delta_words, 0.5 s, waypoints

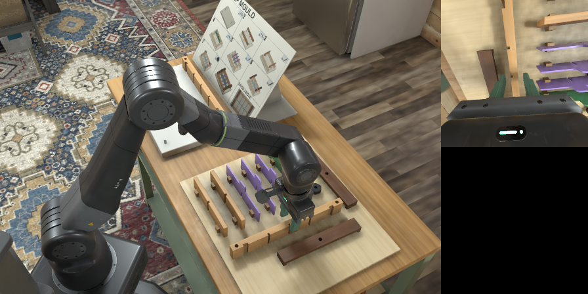R 170 1015 655, 0 100 0, -43 0 90, 38. Base. Camera 1084, 0 75 67, 100 1 0

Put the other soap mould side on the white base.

R left 1 down 25 near 1 B500500500
